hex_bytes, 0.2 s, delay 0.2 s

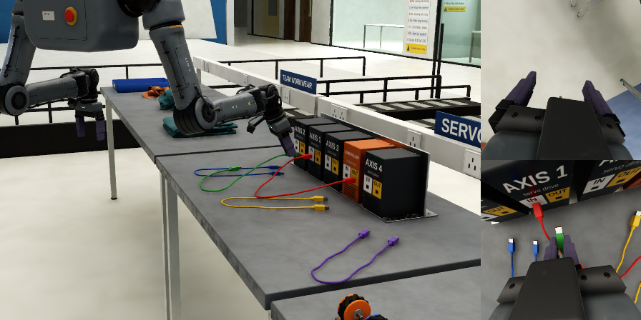R 165 480 1908, 41 91 11, 27 0 -96, 15. L -546 465 2098, 0 100 0, 82 0 -57, 94. Base. Camera 587, 0 26 97, 100 0 0

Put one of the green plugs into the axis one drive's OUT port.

81681A8CD8137F97D4FFF800800800800800800000800800800
